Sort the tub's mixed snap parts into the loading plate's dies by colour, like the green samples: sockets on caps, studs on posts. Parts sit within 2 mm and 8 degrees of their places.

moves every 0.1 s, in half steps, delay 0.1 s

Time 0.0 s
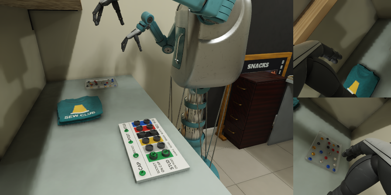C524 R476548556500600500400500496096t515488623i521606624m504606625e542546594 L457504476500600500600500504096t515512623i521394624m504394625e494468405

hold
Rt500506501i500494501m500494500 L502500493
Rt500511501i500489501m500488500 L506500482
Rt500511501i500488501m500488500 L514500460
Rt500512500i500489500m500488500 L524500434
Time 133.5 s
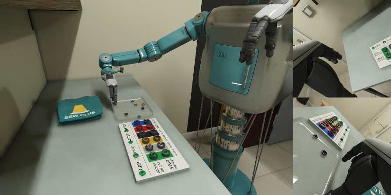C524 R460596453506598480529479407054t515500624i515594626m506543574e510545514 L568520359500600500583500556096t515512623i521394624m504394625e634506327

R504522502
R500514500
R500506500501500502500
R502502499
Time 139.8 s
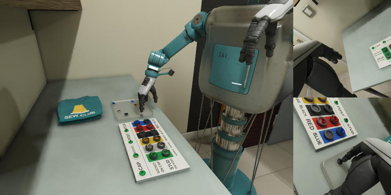C524 R503596444515598514429520432054t515500625i515594626m506543574e522556525 L568520359500600500583500556096t515512623i521394624m504394625e634506327

R481490508490474503500
R467492513490472503500
R451494519488472502500
R439494523487470503500
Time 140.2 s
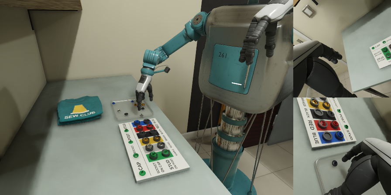C524 R496594446511599509444513418054t515500625i515594626m506543574e521551532 L568520359500600500583500556096t515512623i521394624m504394625e634506327

R433492525487468503500
R429492526487466503500
R429492526485466504500
R427492527487466506500
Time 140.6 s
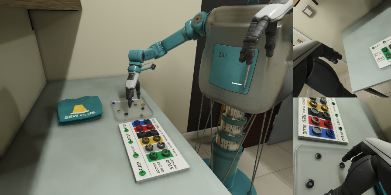C524 R482593451508600501465504406054t515500625i515594626m506543574e519544537 L568520359500600500583500556096t515512623i521394624m504394625e634506327

R429494526487466506500
R430492525487464506500
R436494523487464503500
R443494522488466504500
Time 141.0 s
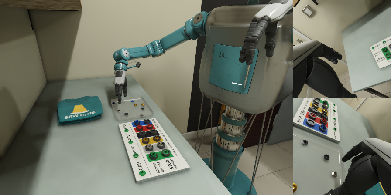C524 R467591456506600493489494401054t515500625i515594626m506543574e515543532 L568520359500600500583500556096t515512623i521394624m504394625e634506327

R451498519487466506500
R458502515488468504500
R470510511488470504500
R481514508491470505500
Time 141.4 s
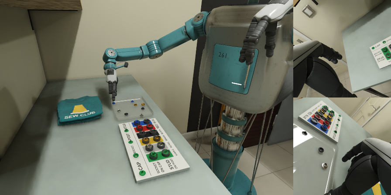C524 R458591459505599485513484402054t515500625i515594626m506543574e511543523 L568520359500600500583500556096t515512623i521394624m504394625e634506327

R491514505491472505500
R497510502493476503500
R498506501494486502500
hold
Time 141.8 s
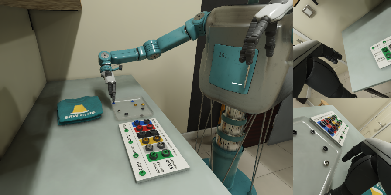C524 R457594459506598480529479407054t515500625i515594626m506543574e508542515 L568520359500600500583500556096t515512623i521394624m504394625e634506327

hold
hold
R503508500
R507516502
R507524502
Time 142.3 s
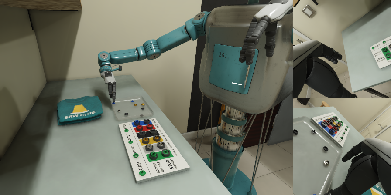C524 R457595460506598480529479407054t515500625i515594626m506543574e509542515 L568520359500600500583500556096t515512623i521394624m504394625e634506327

R506528501
R504524499
R500514500503500500500
R498506501
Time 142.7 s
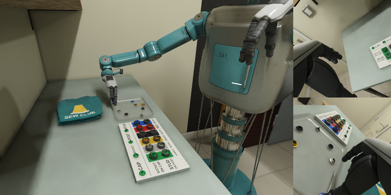C524 R459599460506598480529479407054t515500625i515594626m506543574e509544514 L568520359500600500583500556096t515512623i521394624m504394625e634506327

R502502499
R507502489t500499499
R511502478
R516500469
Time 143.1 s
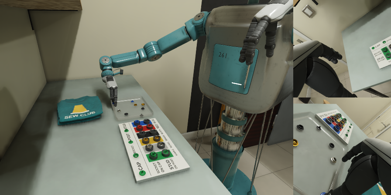C524 R459600458506598481529480406055t515499624i515594626m506543574e510545514 L568520359500600500583500556096t515512623i521394624m504394625e634506327

R518500462
R520500461
R520500461
R520500461t500501501
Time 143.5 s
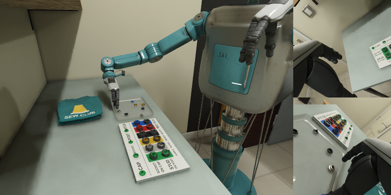C524 R463600451506598481529480406055t515499624i515594626m506543574e511547513 L568520359500600500583500556096t515512623i521394624m504394625e634506327

R520500464
R516502472t500502501
R512500480
R506490488e497494505
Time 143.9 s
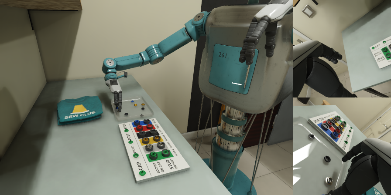C524 R467600444506598481529480406055t515498625i515594626m506543574e512548512 L568520359500600500583500556096t515512623i521394624m504394625e634506327

R502482496
R498482501
Rt500500499
hold
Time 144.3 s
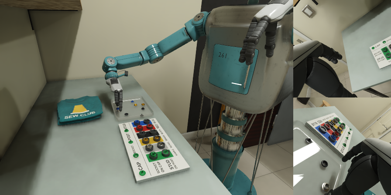C524 R467597443506598481529480406053t515500625i515594626m506543574e511547514 L568520359500600500583500556096t515512623i521394624m504394625e634506327

Rt500499500
R500500500500502500500t500499500
R499496498504510499500
R500494500510520500500
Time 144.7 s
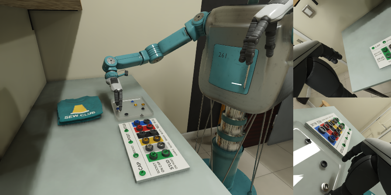C524 R467597443506598482526481405054t515499624i515594626m506543574e511547514 L568520359500600500583500556096t515512623i521394624m504394625e634507327

R502490506514526499500
R504488515516530498500
R506488523516532498500
R507490531519532498500
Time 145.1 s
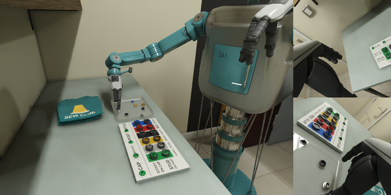C524 R468594446504600492506492401054t515499624i515594626m506543574e513546522 L568520359500600500583500556096t515512623i521394624m504394625e634507327

R507490531519534498500
R505494529519534498500
R506496526519534498500
R505498522519534498500
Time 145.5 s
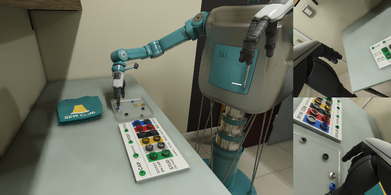C524 R469593453505600505481505402054t515499624i515594626m506543574e514543530 L568520359500600500583500556096t515512623i521394624m504394625e634507327

R502500516519534498500
R500504510516530498500
R499504506514528499500
R498504501513524497500
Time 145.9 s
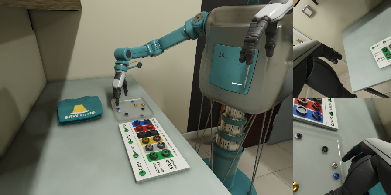C524 R469593456508599515460517410054t515499624i515594626m506543574e513542530 L568520359500600500583500556096t515512623i521394624m504394625e634507327

R500502500509514498500
R502502499
hold
hold
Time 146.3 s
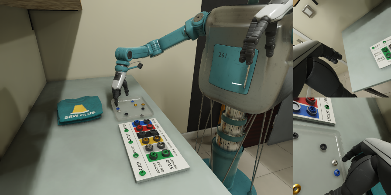C524 R469594456510598518455521413054t515499624i515594626m506543574e513542529 L568520359500600500583500556096t515512623i521394624m504394625e634507327

R503508498
R505516496
R505524496
R505526496
R504522499
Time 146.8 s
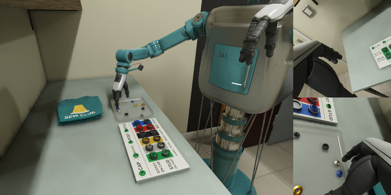C524 R470597455510598518455521413054t515499624i515594626m506543574e514544528 L568520359500600500583500556096t515512623i521394624m504394625e634507327

R502514499
R500506500
R501502502
R506500508
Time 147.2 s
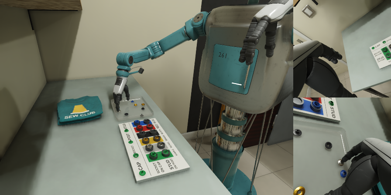C524 R471600455510598518455521413054t515499624i515594626m506543574e514545528 L568520359500600500583500556096t515512623i521394624m504394625e634507327

R512500516
R517500522500502500500
R518500526
R516500520
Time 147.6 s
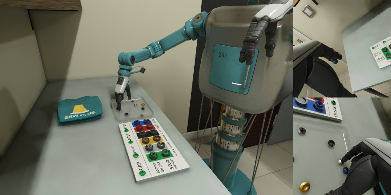C524 R473600458510598518454521414054t515499624i515594625m506543574e516543533 L568520359500600500583500556096t515512623i521394624m504394625e634507327

R510498512
R505490506
R502480503
R500484500
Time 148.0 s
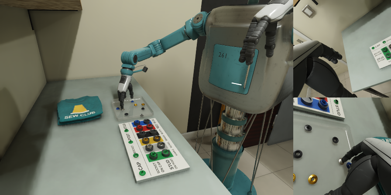C524 R475598461510598518454521414054t515499624i515594626m506543574e516542536 L568520359500600500583500556096t515512623i521394624m504394625e634507327

hold
hold
R500500500
Rt500503500i500498500
R500498500498500501500t500506498i500492494
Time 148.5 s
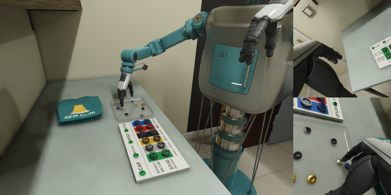C524 R475597461510598518454521414053t515500624i515593626m506543574e516542536 L568520359500600500583500556096t515512623i521394624m504394625e634507327

R500496500497500502500t500510492i500489488
R502492503495500504500t501513483i501488483
R507492505493500503500i501490488
R513494507493500503500t500509490i501490494
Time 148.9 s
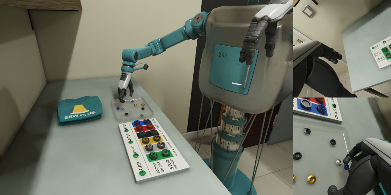C524 R476595461508599515454517413030t516515610i516577609m506543574e517541538 L568520359500600500583500556096t515512623i521394624m504394625e634507327

R519498508493500503500t500510497i501490499
R522500511493500503500t501510499i501495500
R524502511493500503500t501509500i500495500
R524506511493500503500t500498500i500499500
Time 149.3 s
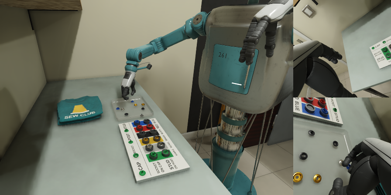C524 R480595463505599509453511412015t517526607i517568608m506543574e520539544 L568520359500600500583500556096t515512623i521394624m504394625e634507327

R520510509493500503500t499495499i500498499m500500498
R516512508493500503500t500499500i500498500m500500501
R512514506493500503500t501503500m500500501
R507514505493500503500t501504500
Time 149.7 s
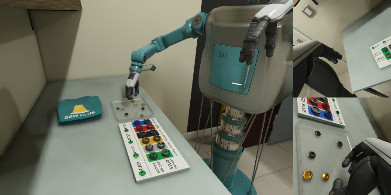C524 R484598465502600504453505412015t517525607i517566608m506543574e523537549 L568520359500600500583500556096t515512623i521394624m504394625e634507327

R504512502493500503500
R503510500495500504500t500501499i500497499m500500498
R501510502495500504500t500501500i500499500m500501500
R500506503494500502500i500499500
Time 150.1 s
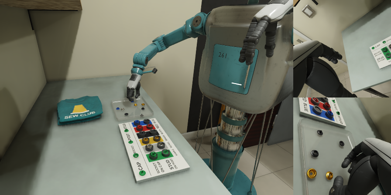C524 R484600465500600500453499412012t517527606i518564607m506543573e524537551 L568520359500600500583500556096t515512623i521394624m504394625e634507327

R500504503494500502500t500502500i500498500m500500499
Rt500501500i500500499m500500501
Rt500501500i500501500
hold
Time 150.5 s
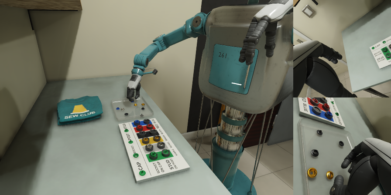C524 R484600465499600497453497412010t517529606i518565608m506544574e525536552 L568520359500600500583500556096t515512623i521394624m504394625e634507327

hold
R505508496
R509518495
R507530497
R503534498
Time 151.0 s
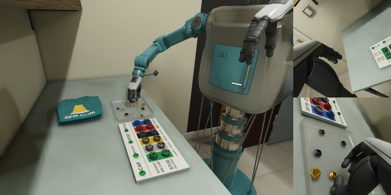C524 R485604464499600497453497412010t517529606i518565608m506544575e526538551 L568520359500600500583500556096t515512623i521394624m504394625e634507327

R502528499
R502518499
hold
hold
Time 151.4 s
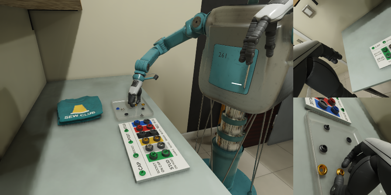C524 R486608464498600497453497412010t517529606i518565608m506544575e526541550 L568520359500600500583500556096t515512623i521394624m504394625e634506327

Rt501500500
hold
Rt501502500i500497500
Rt501505500i501495500
hold
Ri500495500
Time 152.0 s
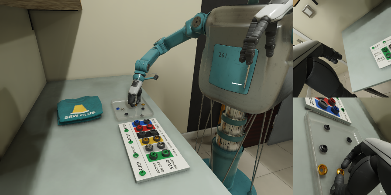C524 R486608464498600497453497412005t518532606i518561608m506544575e526541550 L568520359500600500583500556096t515512623i521394624m504394625e634507327

Ri500495500
Rt500499499i500499499m500500499
R500502500t500500499i500499499m500500497
R501492502t500502499i500497499
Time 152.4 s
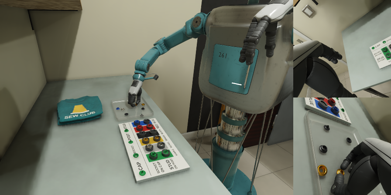C524 R486608464499600497453497412005t517531606i518560608m507544573e526541550 L568520359500600500583500556096t515512623i521394624m504394625e634507327

R502476496m500500497
R507460477m500500497
R514454450
R524466422
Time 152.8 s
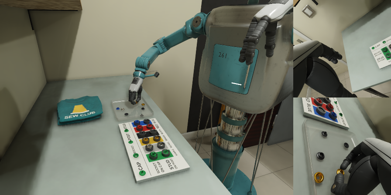C524 R487601459499600497453497412005t518532606i518560609m507544569e525541548 L568520359500600500583500556096t515512623i521394624m504394625e634506327

R529484402
R533494394
R533498394
R533498394
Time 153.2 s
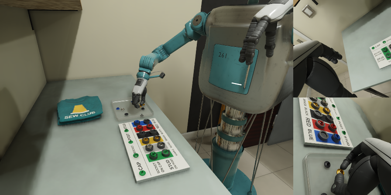C524 R494599438499600497453497412004t518532606i518560609m507544569e523554531 L568520359500600500583500556096t515512623i521394624m504394625e634506327

R535498393
R535498393
R533498394e498520399
R533498394
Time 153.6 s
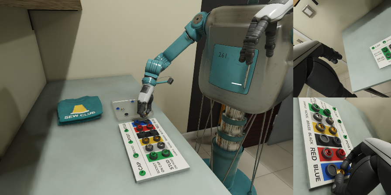C524 R501598415499600497453497412004t518532606i518560609m507544569e523561510 L568520359500600500583500556096t515512623i521394624m504394625e634506327

R533496397
R532498403
R527498412
R523506430
